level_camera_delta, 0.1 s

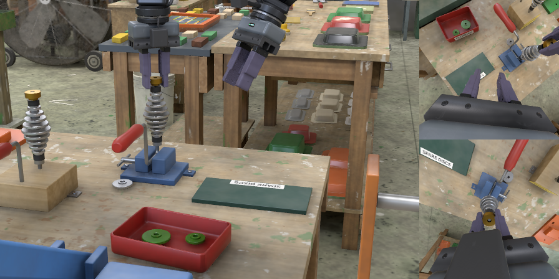R -113 312 1262, 0 100 0, -93 0 -36, 27. L 53 294 1194, -43 87 -25, -50 0 87, 38. Base. Camera 513, 0 33 94, 100 0 0

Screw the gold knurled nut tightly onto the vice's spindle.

R500500500500506500511 L500500500 B500500500
